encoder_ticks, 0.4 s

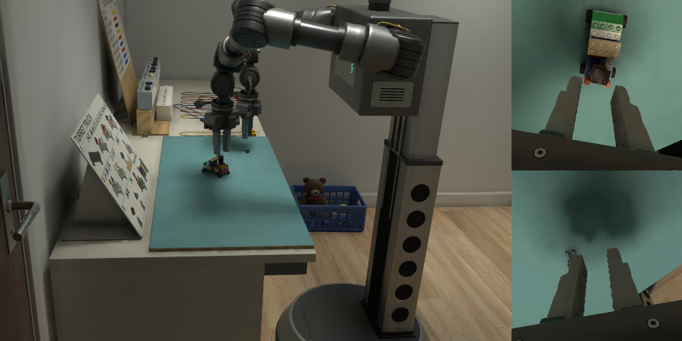R joints 96 38 -124 128 -63 -14 27, 389 -266 69, 0 0 -100, -53 -85 -1, 21. L joints 102 -7 -123 88 -55 13 -42, 497 -10 101, 0 0 -100, -74 -67 0, 30. Torso joints 761. Base. Camera 610 1610 668, -13 -92 -36, -99 12 4
3142,2482,641,3504,1335,1888,2352,21,3207,1970,644,3048,1417,2197,1565,30,761,0,0,2048

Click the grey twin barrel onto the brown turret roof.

3110,2413,656,3486,1334,1872,2406,21,3238,2099,648,3238,1413,2124,1593,30,761,0,0,2048
